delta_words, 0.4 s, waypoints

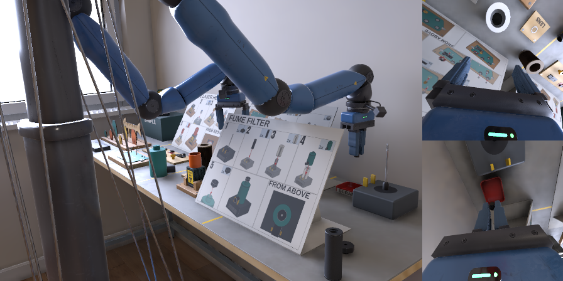R 428 310 1091, -1 100 0, -87 -1 -50, 13. L 68 259 1330, 4 100 2, -85 3 53, 94. Base. Camera 1208, -1 23 97, 100 5 0

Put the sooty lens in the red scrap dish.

R left 1 down 71 away 1 tipaway 0 close 3 L right 0 B500500500
